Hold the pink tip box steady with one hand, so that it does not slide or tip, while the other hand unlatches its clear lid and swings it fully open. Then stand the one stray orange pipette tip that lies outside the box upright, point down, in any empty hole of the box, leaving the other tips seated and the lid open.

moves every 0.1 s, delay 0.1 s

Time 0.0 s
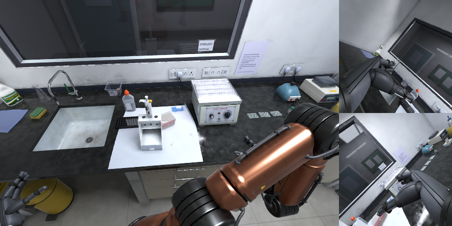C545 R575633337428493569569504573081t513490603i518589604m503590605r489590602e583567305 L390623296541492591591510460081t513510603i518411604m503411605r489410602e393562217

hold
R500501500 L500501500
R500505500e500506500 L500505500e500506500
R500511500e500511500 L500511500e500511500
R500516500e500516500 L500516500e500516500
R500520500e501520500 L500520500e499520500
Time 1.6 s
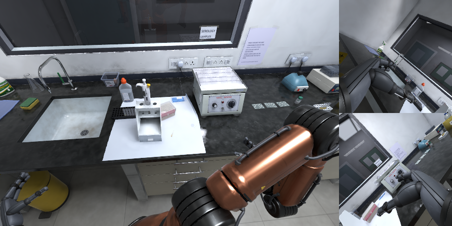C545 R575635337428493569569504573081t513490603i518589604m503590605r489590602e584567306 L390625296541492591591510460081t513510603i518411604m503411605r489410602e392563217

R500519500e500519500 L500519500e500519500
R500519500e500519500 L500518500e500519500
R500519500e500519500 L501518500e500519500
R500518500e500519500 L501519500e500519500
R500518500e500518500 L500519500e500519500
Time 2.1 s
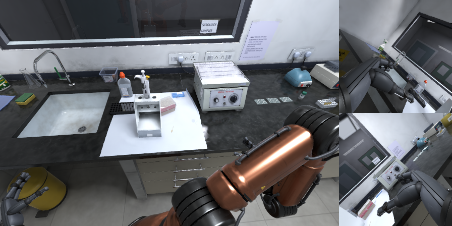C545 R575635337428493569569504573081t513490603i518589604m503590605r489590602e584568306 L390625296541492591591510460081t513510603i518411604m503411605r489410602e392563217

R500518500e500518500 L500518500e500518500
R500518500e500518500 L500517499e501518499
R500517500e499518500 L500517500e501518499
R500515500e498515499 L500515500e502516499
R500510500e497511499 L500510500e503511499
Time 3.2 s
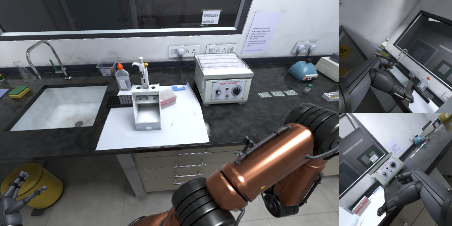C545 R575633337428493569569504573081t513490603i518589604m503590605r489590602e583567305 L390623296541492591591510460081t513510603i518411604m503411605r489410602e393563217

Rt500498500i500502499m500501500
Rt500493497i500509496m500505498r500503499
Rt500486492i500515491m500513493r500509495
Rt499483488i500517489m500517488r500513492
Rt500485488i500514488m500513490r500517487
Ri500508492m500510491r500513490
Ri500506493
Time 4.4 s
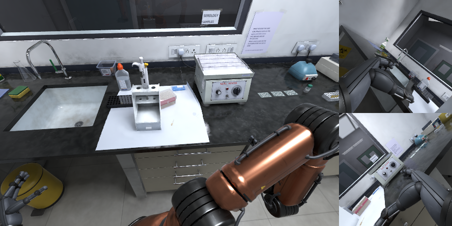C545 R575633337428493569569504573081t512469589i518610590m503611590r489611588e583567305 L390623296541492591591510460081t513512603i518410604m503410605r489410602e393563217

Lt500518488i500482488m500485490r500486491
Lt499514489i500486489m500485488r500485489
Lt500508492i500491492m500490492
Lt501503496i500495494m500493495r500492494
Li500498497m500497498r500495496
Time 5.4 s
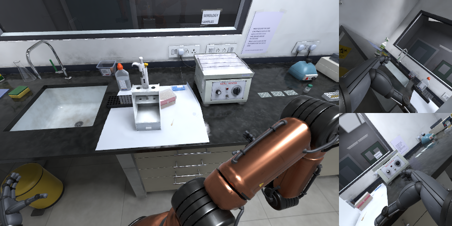C545 R570630342421501562562498579081t512476595i518605594m503602597r489604594e580563307 L390623296541492591591510460081t513531589i518390590m503389591r489389588e393563217

R476485524498488486500i500496503
R475486525498487487500t500501500
R475487526499487487500t500503502
R475489526499488486500i500497501m500499500
R474490527499488486500t500499499i500500501m500500501
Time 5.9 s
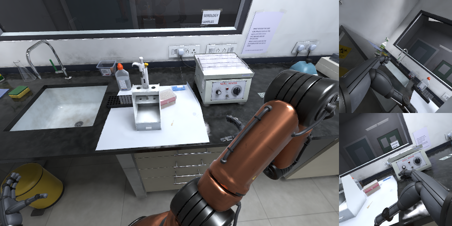C545 R556623355412524541539487591081t513477596i518601597m503601598r489602595e566548311 L390623296541492591591510460081t513531589i518390590m503389591r489389588e393563217

R472491529499487487500t500502501i500499501m500499501
R472493530499487487500t500511505i500494503m500496502
R471494530499488486500t500502501i500499500m500500499
R470495531499488486500i500502499m500501499
R469496532498488486500
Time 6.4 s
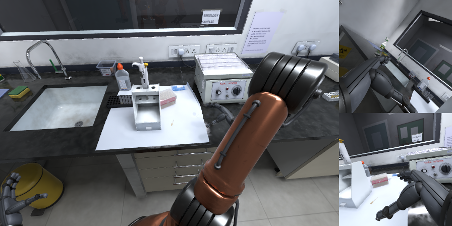C545 R540620370414548519512482598081t513482599i517597599m503599599r489602595e553540311 L390623296541492591591510460081t513531589i518390590m503389591r489389588e393563217

R469498534498488486500i500502499
R469499537499488487500
R469501540499488487500
R470503543499488487500
R471505546499488487500
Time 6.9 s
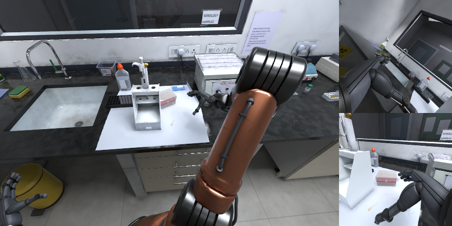C545 R521620392429570497481486597081t513479597i518600597m503600599r489602595e546541318 L390623296541492591591510460081t513531589i518390590m503389591r489389588e393563217

R473506547499489487500e495522528
R474507547499489488500
R475509548499490488500
R476510548499490489500
R477510547500490489500
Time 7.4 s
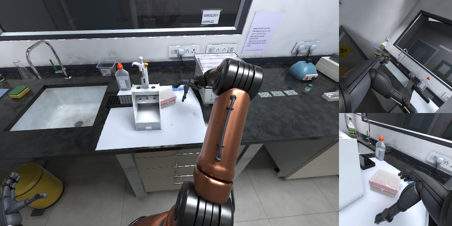C545 R507625418449584482459495591081t513479597i518600597m503600599r489602595e539557336 L390623296541492591591510460081t513531589i518390590m503389591r489389588e393562217

R481509540500492491500
R485506531500494493500
R491503519501497495500
R497500508501499498500
hold
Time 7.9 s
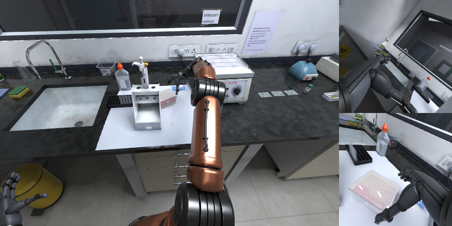C545 R500628432461589477449500586081t513479597i518600597m503600599r489602595e530576348 L390623296541492591591510460081t513531589i518390590m503389591r489389588e393562217

hold
hold
hold
R500499499
hold
R500499500
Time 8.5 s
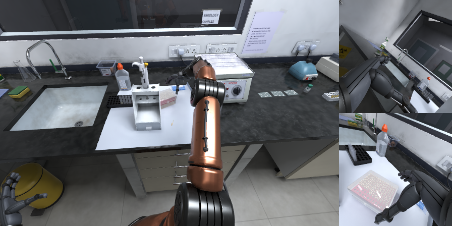C545 R501628432461589477449500586081t513479597i518600597m503600599r489602595e530575348 L390623296541492591591510460081t513531589i518390590m503389591r489389588e393562217

L500500499
hold
hold
R496508498t500503502i500497502m500498502r500497502
R492516497t500507504i500496502m500498501
R491518497t500501501i500497502m500498502r500497502
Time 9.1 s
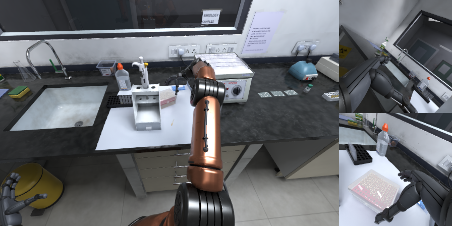C545 R499632431461589477449500586081t513481599i517598599m503599600r489599597e530575348 L390623295541492591591510460081t513531589i518390590m503389591r489389588e393562217

R492517497t500505502i500496501m500498500
R493514497t501517505i500490504m500494502
R495511497t500501500i500499500m500499500
Rt500507502i500496502m500497501
R500501500t500489496i500506498m500503500
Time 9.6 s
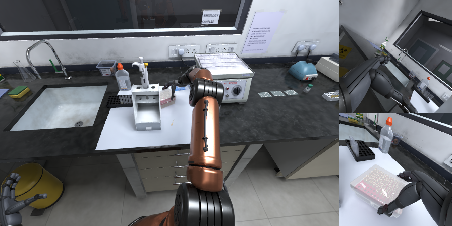C545 R496638430461589477449500586081t513489602i518593601m503595601r489598597e529576348 L390623295541492591591510460081t513531589i518390590m503389591r489389588e393562217

R500500500t500492497
Rt500492497i500504498
hold
hold
Rt500504502i500495503m500494503r500494503
Rt500512505i500490505m500487504r500488505
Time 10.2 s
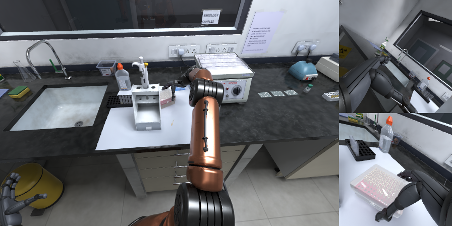C545 R495639430461589477449500586081t513481599i518597599m503598601r489598598e529576348 L390623295541492591591510460081t513531589i518390590m503389591r489389588e393562217

Rt500512505i500490505
Ri500490504m500489502r500490502
Rt500499499i500500501m500502500r500498501
Rt499506501i500497501m500501500
Rt499514503i500494501m500500501
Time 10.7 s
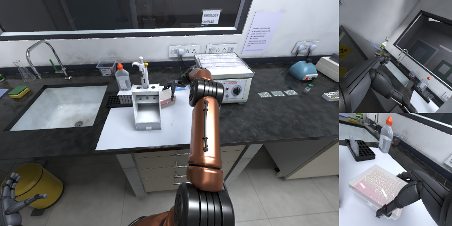C545 R495638430461589477449500586081t513486601i518591603m503588605r489587602e529576348 L390623295541492591591510460081t513531589i518390590m503389591r489389588e393562217

Rt499515503i500492502m500497501
Rt500515503i499491503m500495501
Rt500513503r500497501
hold
hold
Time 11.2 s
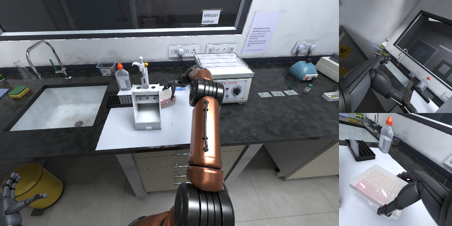C545 R496638430461589478449500586081t513489602i518591604m503588605r489589602e529576348 L390623295541492591591510460081t513531589i518390590m503389591r489389588e393562217

Rr501498500
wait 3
R508494500499502500500 L521500507499504502500t499494506i500512509m500512509r500512509
R517487500499504500500 L541500513498508503500t499490509i500508506m500508506r500507506
R522487495500505500500 L549500515498509503500t500491507i500505502m500503500
R523491487500505500500t499513503r500497501 L548501515498509503500t500501500i500504503m500504503r500503502
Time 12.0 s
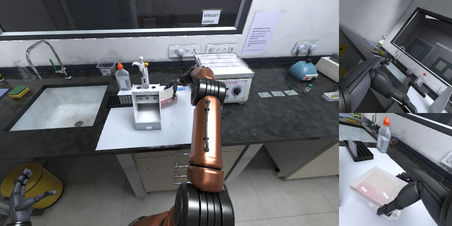C545 R499636430460589478452500588081t513489602i518590604m503588605r490588602e531574347 L399623298546494588588511455081t512526594i518397596m503397597r489396594e394562219

R523494484500506500500 L547501516498509503500t500497501r500504503
R522496483500506500500 L547501517497508504500t500501500i500502502m500503503
R522498482500505500500 L547502518497508504500t500498501i500502502m500503502e510500527
R522498482500505500500 L546502519498509503500t500498501i500501501e511501529
R521498482500506500500 L546502520498510503500t500492503i500506502m500503501
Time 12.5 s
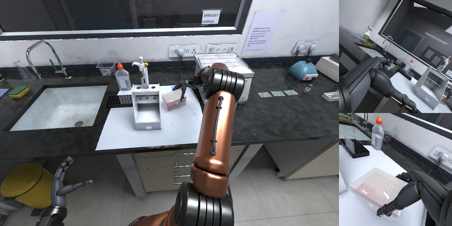C545 R513633421458589483463500593081t513488602i517589604m503587605r490588602e539560338 L428625309561502579578514439081t513522597i518401599m503400599r489401597e398563235

R520498481500506500500 L546503520498510504500t501478507i500514505m500508502
R520499480500505500500 L545503520497510504500t500500501i500499499m500499500
R519499480500505500500 L545503522497510504500t500505498i500495498m500498500
R518499479499505500500i500492502m502496500r499498501 L545502523497511504500e521498527
R518499478499504500500 L544503523497512505500
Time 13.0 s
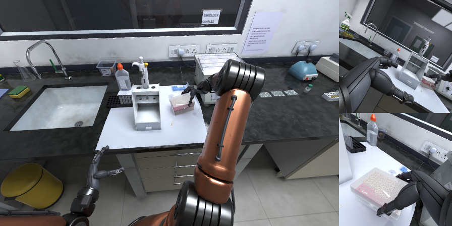C545 R524633411456589488473500596081t513489603i517590604m502588605r490588602e544551329 L454627320575510565563516424081t513516600i518403599m503402600r489401597e407564250

R517499478500504500500 L544503524496514506500
R516499477500503500500 L544503524496515506500
R515499476500503500500 L544503524496515506500
R515499477500503500500 L543504524495515506500e524499520
R515499477500503501500 L543504525496515506500e525502520
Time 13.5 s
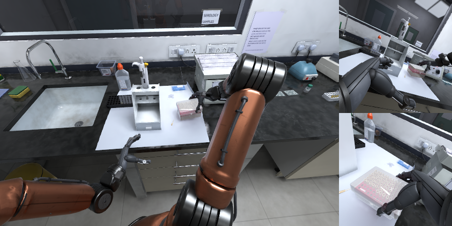C545 R533633398456589491480500598081t513489603i518590604m503589605r489589602e547544321 L479629334588523541538515409081t513519598i518402599m503402600r489401597e419563262

R515500476 L543505526496514505500e524507521
R513501475500502500500 L542506528496513505500e524511521
R512501475 L540506530497511505500e524515522
R511503475500502500500 L536509533498507503500e525521523
R509504475 L533510536499504501500
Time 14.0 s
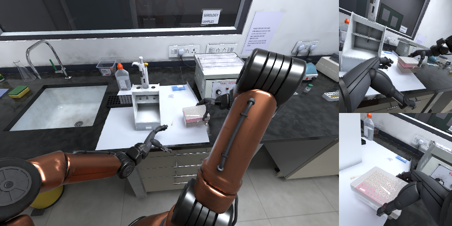C545 R541634385455589493484500599081t513489603i518590604m503589605r489589602e548540314 L502633349593533516514511402081t513519598i518402599m503402600r489401597e433571274

R508505475499501500500 L529512536
R507504476499501500500t498513502m501494501 L526513533500499500500
R505503480500501500500 L520512526
R504502486 L514509519
R502501492 L507505511501499500500
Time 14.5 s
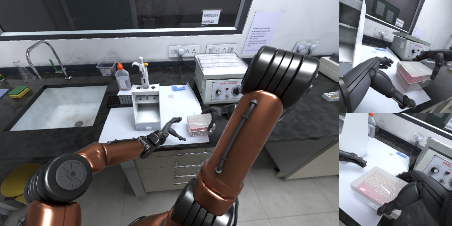C545 R544637374455589494486500599081t513490603i518590603m503589605r489590602e548537311 L516639365593534514511510401081t513519598i518402599m503402600r489401597e443583282

hold
hold
hold
hold
R500499500500501500500
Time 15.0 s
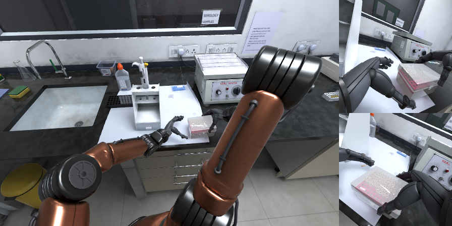C545 R545637372455589494486500599081t513490603i518591603m503589605r489590602e548537310 L518641368593534515512511401081t513519598i518402599m503402600r489401597e445586283

R499500500t497511501m501493501r500496501
hold
hold
hold
R500500500
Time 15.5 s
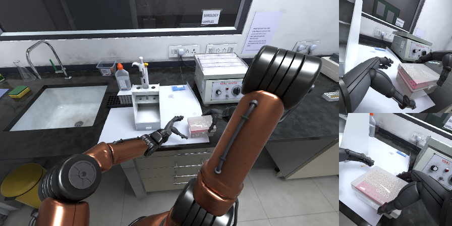C545 R545637372455589494487500599081t513491603i518591603m503590605r489590601e548537310 L518641368593534515512511401081t513519598i518402599m503402600r489401597e445586283

R500502500
R500503500
R500502499t497509501i500489503m501492501r501495502
R500502499
R500502500
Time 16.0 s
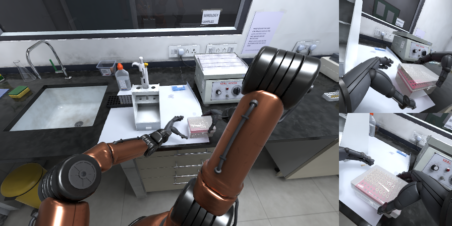C545 R545638372455589494487500599081t513491603i518591603m504590605r489590602e549538311 L518641368593534515512511401081t513519598i518402599m503402600r489401597e445586283

R500502500r501497501
R500499500
hold
hold
hold
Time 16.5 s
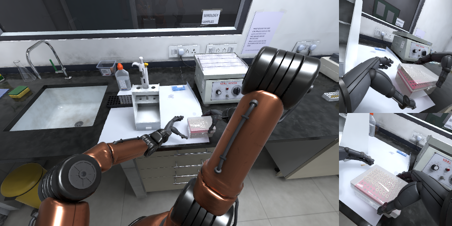C545 R545639372455589494487500599081t513491603i518591603m504590605r490591602e549538311 L518641368593534515512511401081t513519598i518402599m503402600r489401597e445586283

hold
hold
L505507503500501500500t500499501i500501500m500501500r500502501
L510514505500502500500t500493503i500504502m500503501
L513514505t500497501i500501500m500501500
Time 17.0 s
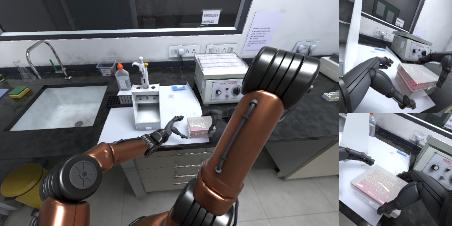C545 R545638372455589494487500599081t513491603i518591603m504590605r490591602e549538311 L518642368593534515512511401081t513519598i518402599m503402600r489401597e446587284

L513509504t500491503i500504502m500503501
L512505502t500486504i500507503m500505501
L509503500t500485504i500508503
L506502499t500508497i500497499m500497500
Lt500513496i500494498
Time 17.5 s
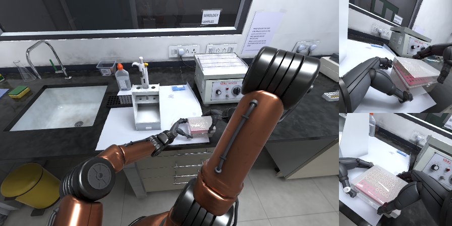C545 R545638372455589494487500599081t513491603i518591603m504590605r490591602e549538311 L525647370593534514511510401081t513506603i517409602m503408602r489402598e452593285

Rt498508501m500491501 Lt500515494i501493497m500496499
L500499500t500506497
Lt500501500i500499500
Lt500498501i500501501
L499499500
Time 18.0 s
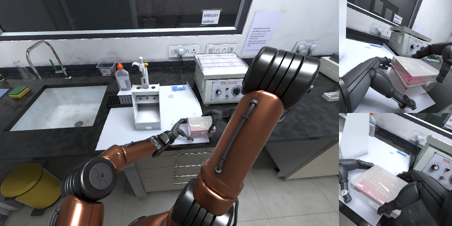C545 R545639372455589494487500599081t513491603i518591603m504590605r490591602e549538311 L525647370593534514511510401081t513519599i518401599m503403601r489402598e452593285

hold
L499499500i500501500
hold
hold
hold
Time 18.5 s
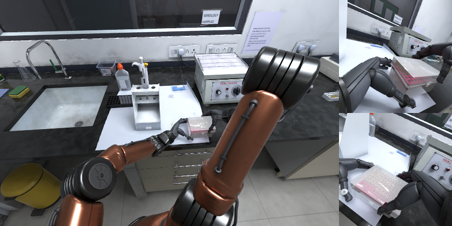C545 R545639372455589494487500599081t513491603i518591603m504590605r490591602e549538311 L525647370593534514511510401081t513518599i518404600m503403601r489402598e452593285

Lt500490505i500511505m500511504r500511504
Lt500489505
Li500508504m500511504r500510504
Lt500493502i500496498m500508502r500509501
Lt500497501i500501500m500502501r500504501
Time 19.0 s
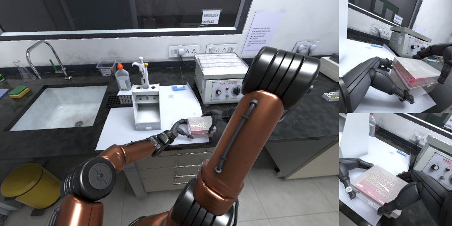C545 R545638372455589494487500599081t512491603i518591603m504589605r490591602e549538311 L525647370593534514511510401081t513511603i518409603m503413605r489413602e452593285

Lt500491502i500507502m500502500
Rt499508501m499492501 Lt500484503i500514504m500505500
Lt500481503i500513504m500506500
Lt500479504i500513505m500509500r500502500
Lt500477503i501513504m500514500r500506500
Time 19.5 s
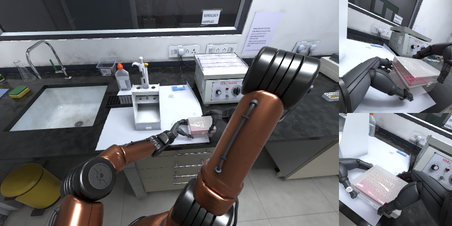C545 R545638372455589494487500599081t512491603i518591603m503589605r490591602e549538311 L525647370593534514511510401081t513507604i516412604m504416605r490416602e452593285

Li501515504
Lm500512500
hold
hold
Li502513503m500510499r500500499
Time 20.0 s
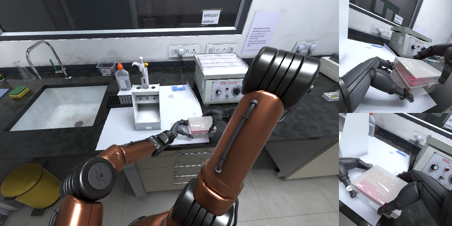C545 R545638372455589494487500599081t512491603i517591603m503589605r490591602e549538311 L524647370593534514511510401081t513509604i516412605m504418606r489421602e452593285

hold
Lt499475503r500501500
hold
hold
Rt500504501i500495502m500496501r500498501 Lt499463501i502520504m500513499
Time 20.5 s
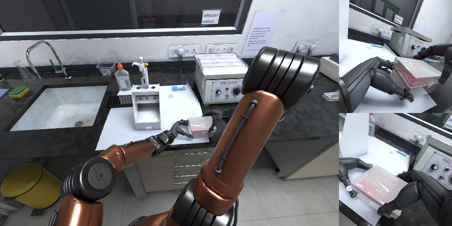C545 R545638372455589494488500599081t512491603i517591603m503589605r490591602e549538311 L525647370593534514511510401081t513509604i516412604m504418606r489422602e452593285

Rt499500500i500499500m500500501r500501500 Lt500451498i502526504m500517498
Rt500498500i500502499m500502499r500502499 Lt500451497i502527503
Rt500497499i500504497m500504497r500504497 Lt500451497
R499500500t501494498i500509495m500508495r500508495 Lm499518498
Rt502494496i500506496m501505497r500504497
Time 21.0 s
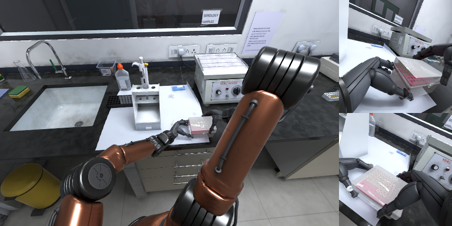C545 R545638372455589494487500599081t511486602i517593601m503592604r489593600e549538311 L525647370593534514511510401080t513507604i517412605m504418606r489422602e452593285

Ri500501500m501502499r500501500
Rt501499498i500497502
Rt500502500r500499501
Rt500503501
R502496499502500502500t500502501
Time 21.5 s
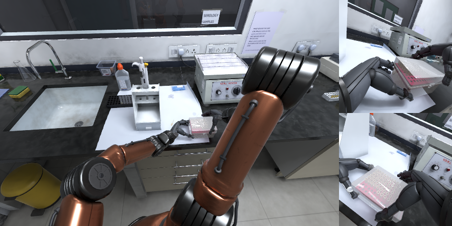C545 R545639372455589494487500599081t513482599i517596601m503596602r489596599e549538311 L525647370593534514511510401080t513507604i518413605m504418606r489422602e452593285

R504488499505500506500
R506486498508501509500
R505490497510501512500
R504494494511501514500
R503497492511501514500
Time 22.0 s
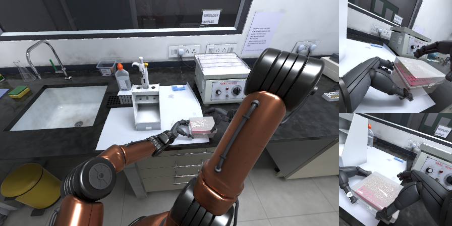C545 R546633371442581506489485598081t513483600i517595601m503596602r489596599e552540312 L525647370593534514511510401080t513507604i518413605m504418606r489422602e452593285

R501499492511501513500
R500500492512502513500
R500501493512502514500
R500501495511501514500
R500503497511501513500
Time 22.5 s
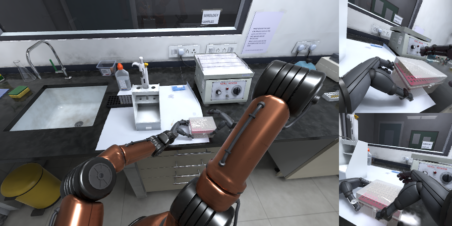C545 R546633368423560523499463593081t513483600i517595601m503596602r489596599e562549316 L525647370593534514511510401080t513507604i518413605m504418606r489422602e452593285

R500506498511501513500
R500508498511501513500
R500509498511501513500
R501508498509501510500
R500504499504501505500
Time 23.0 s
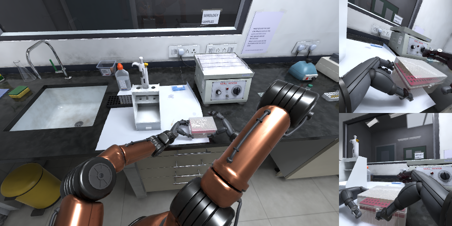C545 R546636367412534534512446583081t513483600i517595601m503596602r489596599e572565320 L525647370593534514511510401080t513507604i518413605m504418606r489422602e452593285

Lt501452497i500525503
hold
hold
hold
hold
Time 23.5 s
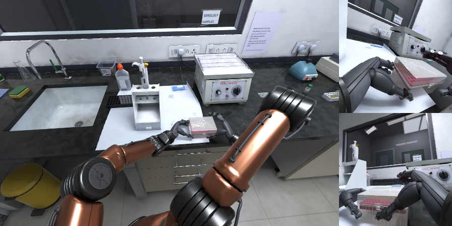C545 R546636367412531536514444582081t513483600i517595601m503596602r489596599e573566320 L525647370593534514511510401080t513507604i517413605m503418606r489422602e452593285

L501500499
hold
hold
L500500500
hold
